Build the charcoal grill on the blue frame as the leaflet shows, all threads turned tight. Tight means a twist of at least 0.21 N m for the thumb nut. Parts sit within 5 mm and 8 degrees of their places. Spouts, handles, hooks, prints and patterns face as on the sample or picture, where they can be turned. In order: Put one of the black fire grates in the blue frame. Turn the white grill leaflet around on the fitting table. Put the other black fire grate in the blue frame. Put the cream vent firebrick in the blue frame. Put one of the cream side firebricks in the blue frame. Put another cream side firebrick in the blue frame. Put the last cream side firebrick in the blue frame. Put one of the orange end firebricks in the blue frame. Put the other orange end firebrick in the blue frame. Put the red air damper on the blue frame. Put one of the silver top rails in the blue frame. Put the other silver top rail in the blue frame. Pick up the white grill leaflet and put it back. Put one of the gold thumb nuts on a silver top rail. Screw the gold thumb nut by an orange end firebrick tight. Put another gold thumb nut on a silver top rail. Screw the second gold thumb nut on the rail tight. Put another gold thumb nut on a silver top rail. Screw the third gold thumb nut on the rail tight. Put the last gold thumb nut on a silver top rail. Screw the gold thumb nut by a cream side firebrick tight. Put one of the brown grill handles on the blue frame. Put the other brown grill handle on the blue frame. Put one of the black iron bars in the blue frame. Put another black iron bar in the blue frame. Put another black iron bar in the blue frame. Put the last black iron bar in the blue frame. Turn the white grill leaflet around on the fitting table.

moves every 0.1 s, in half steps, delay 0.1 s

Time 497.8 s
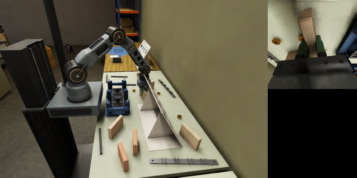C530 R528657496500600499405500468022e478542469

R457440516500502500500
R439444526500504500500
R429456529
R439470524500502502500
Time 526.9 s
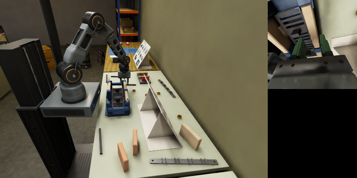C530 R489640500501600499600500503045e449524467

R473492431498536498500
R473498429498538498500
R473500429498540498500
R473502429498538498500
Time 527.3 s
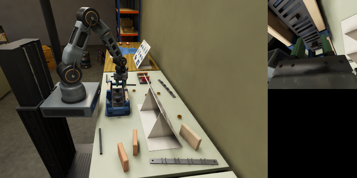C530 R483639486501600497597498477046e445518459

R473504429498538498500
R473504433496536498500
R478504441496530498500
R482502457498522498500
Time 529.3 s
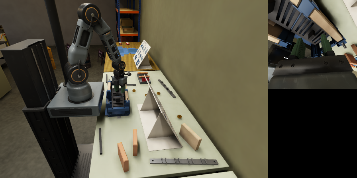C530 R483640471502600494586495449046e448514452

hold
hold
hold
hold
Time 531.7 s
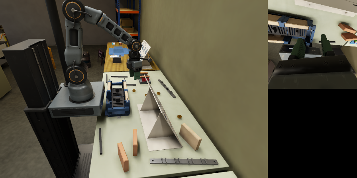C530 R511603450503600491545491411046e436509439

R562492452498538494500
R562496452498538496500
R562500452500536494500
R560502452500536494500
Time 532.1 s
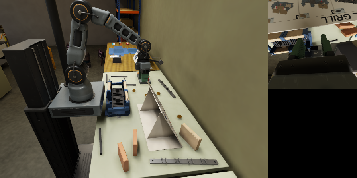C530 R524601440504599489518489402046e445511439

R562502452498538494500
R562504452498538494500
R562506450498538494500
R560508450500538494500
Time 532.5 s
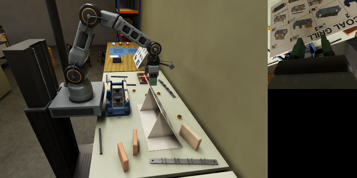C530 R535602430505599488493488401046e456514437

R560510452500538494500
R562512452500538492500
R562514450498536492500
R562516450498536494500
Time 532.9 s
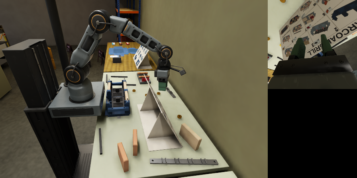C530 R548604420505599486465489407046e467520433

R562520452500538494500
R562524452500538492500
R560528452500538492500
R560536452500536492500
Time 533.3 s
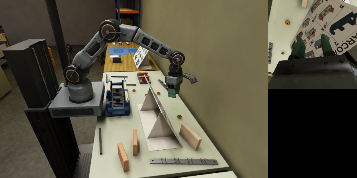C530 R562609408506599484437492423046e478529429

R562544452500536492500
R559554454500536492500
R555564456500534492500
R547574461498528492500
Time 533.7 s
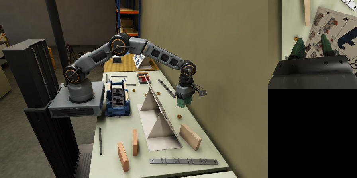C530 R575619398507598483418496442046e490544424

R539582469498524494500
R529584479500518496500
R520580485500510496500
R512564492500504498500
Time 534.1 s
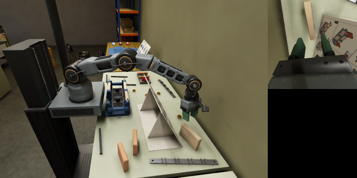C530 R582637391507598482410498456046e498562420

R506546496500502498500
R502532498500502498500
R502524500
R500514500
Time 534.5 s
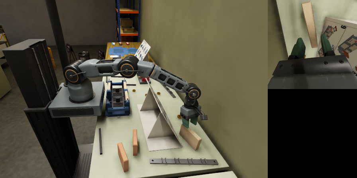C530 R583646390508598482409500458046e500571419

hold
R500498500
hold
R500502500
R500512502
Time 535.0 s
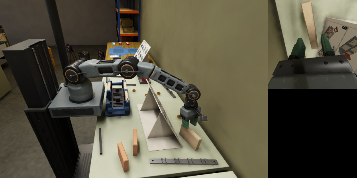C530 R583647391508598482409500458046e501572419

R500526502
R500538502
R500542500
R500534500498500500500
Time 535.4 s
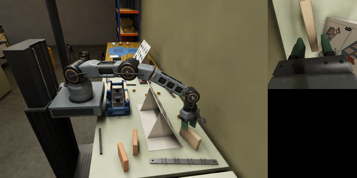C530 R583652391508598482409499458046e501575419

R500524500
R500512502
hold
hold
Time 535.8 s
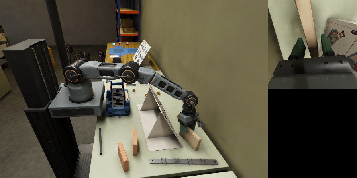C530 R583658391508598481409499458046e502579419

R500498500500500500460
R500500500500500500460
R500500500500500500460
hold
R500498500500500500460
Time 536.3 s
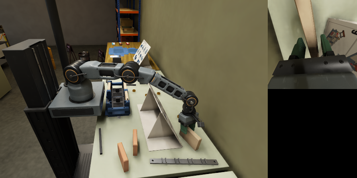C530 R583658391508598481409499458040e502579419

R500500498500500500465
hold
R500500500
hold
hold
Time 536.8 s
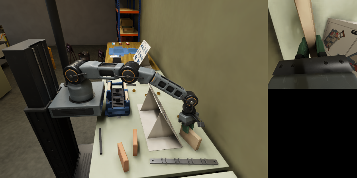C530 R583658391508598481409499458022e502579419

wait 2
R500486500
R500468500
R498440500
R494418500500498500500
R494400500500496500500
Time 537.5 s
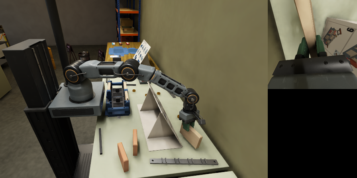C530 R583651391508598481409499458022e501574419

R490392502500494502500
R486390502500492502500
R480392501502488502500
R472394503502486504500
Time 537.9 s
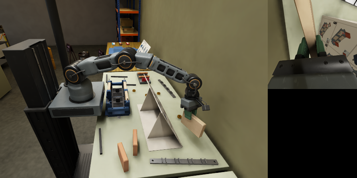C530 R581629391508598481411499454022e497559420

R468396505500482504500
R460400505500478504500
R452404504502472506500
R444414506504468506500
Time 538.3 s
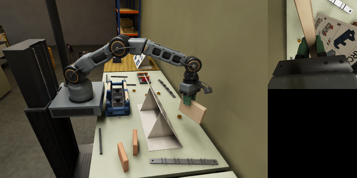C530 R576610392508598483417497445022e489543421

R438424508502466506500
R434436508502464506500
R434446508502462506500
R434458508504462506500
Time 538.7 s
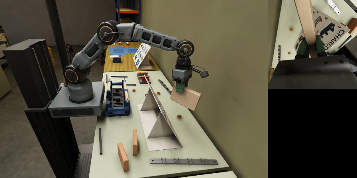C530 R562591393507599487435495424022e477529423

R434466508504462506500
R434474508502462506500
R436478508502462504500
R436482508504462504500
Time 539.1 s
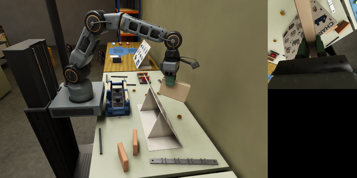C530 R550584395506599491456495411022e464520425

R434486508504464504500
R434492508504464504500
R434494510504462502500
R436496508504462502500
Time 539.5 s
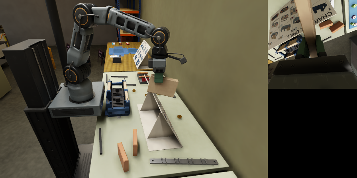C530 R534580397505600496485496401022e452514427

R436498508502462502500
R436502508502462502500
R434506508504462502500
R434510508504464500500
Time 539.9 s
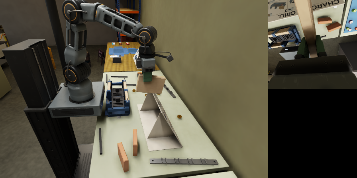C530 R520580399504600499514499401022e441510431

R434514508504464500500
R434518508504462500500
R434524510504462500500
R436536510504462500500
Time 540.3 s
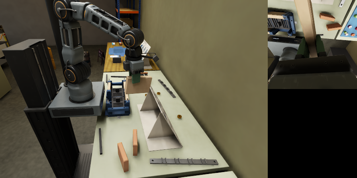C530 R506583401504600504540502409022e430509435

R436546508504462498500
R440560506504466498500
R446570506504470498500
R458578507502476500500
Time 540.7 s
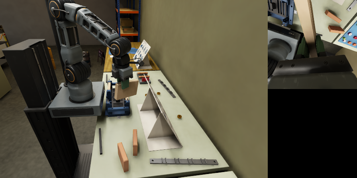C530 R492593402503600508564504423022e423508438

R468582505502480500500
R478582503502486500500
R486580502
R492562500500496500500
